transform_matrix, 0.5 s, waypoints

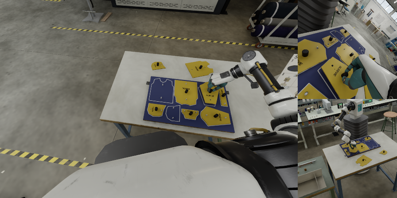R 367 -459 911, 1 3 -100, 20 98 3, 4, tips 15 33 124, 16 59 126, 7 45 63, -10 43 56, -22 42 50. Base. Camera 61 -19 1489, 48 -10 -87, -20 -98 0
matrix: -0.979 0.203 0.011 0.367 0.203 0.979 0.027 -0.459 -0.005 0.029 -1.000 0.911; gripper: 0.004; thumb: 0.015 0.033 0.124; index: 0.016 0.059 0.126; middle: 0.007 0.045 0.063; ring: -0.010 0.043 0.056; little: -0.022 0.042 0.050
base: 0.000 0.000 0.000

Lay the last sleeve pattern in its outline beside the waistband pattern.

matrix: -0.979 0.205 0.009 0.367 0.205 0.978 0.027 -0.459 -0.004 0.028 -1.000 0.909; gripper: 0.000; thumb: 0.015 0.041 0.121; index: 0.017 0.051 0.123; ring: -0.010 0.044 0.056; little: -0.021 0.041 0.051
